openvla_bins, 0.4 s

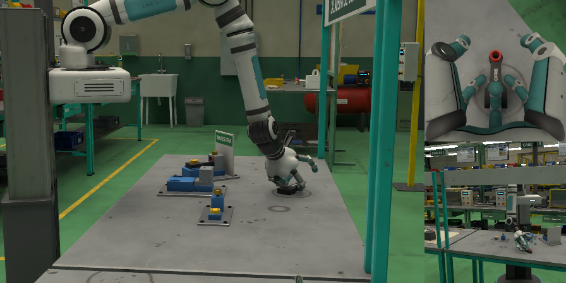R 247 128 1717, 43 64 64, 9 68 -73, 67, tips 0 -78 147, 74 -24 147, 16 21 146, 13 -17 93, -25 -8 147. Base. Camera 432, 0 -99 -16

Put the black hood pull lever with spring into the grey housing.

128 129 129 128 128 128 107 128 128 128 128 128 128 126 125 128 128 128 128 132 129 129 128 128 128
